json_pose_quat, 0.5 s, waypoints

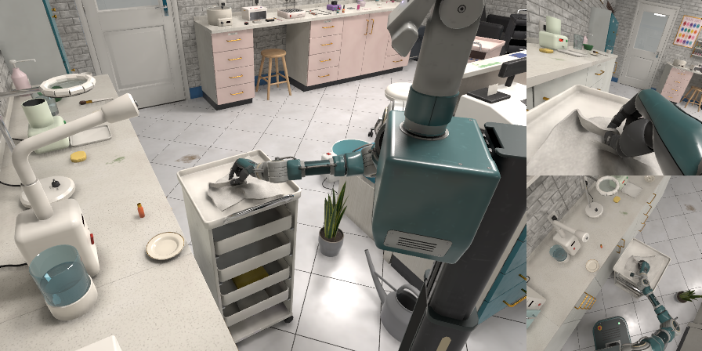R 592 -375 855, 60 7 -79, 62 -67 41, 0, tips 16 39 124, 17 54 125, 6 44 70, -10 40 62, -21 40 56. Camera 150 605 1610, 26 -78 -57, -95 -30 -1
{"arm": {"position": [0.592, -0.375, 0.855], "rotation": [0.100, 0.860, 0.397, 0.305], "gripper": 0.000, "thumb": [0.016, 0.039, 0.124], "index": [0.017, 0.054, 0.125], "middle": [0.006, 0.044, 0.070], "ring": [-0.010, 0.040, 0.062], "little": [-0.021, 0.040, 0.056]}}

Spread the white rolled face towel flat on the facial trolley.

{"arm": {"position": [0.597, -0.377, 0.874], "thumb": [0.016, 0.049, 0.121], "index": [0.018, 0.045, 0.122], "middle": [0.006, 0.044, 0.064], "ring": [-0.010, 0.041, 0.057], "little": [-0.021, 0.040, 0.053]}}
